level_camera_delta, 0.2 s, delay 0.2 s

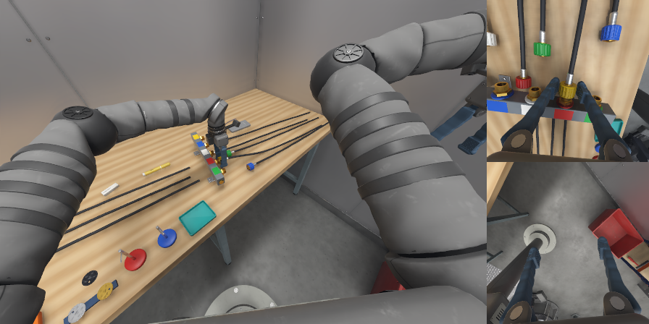R 495 268 302, 0 100 0, 99 0 10, 124. L -99 519 514, 0 100 0, 49 0 -87, 37. Camera 578, 0 72 70, 100 0 0

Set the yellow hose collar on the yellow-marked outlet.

R500500500 L500501501500500500463
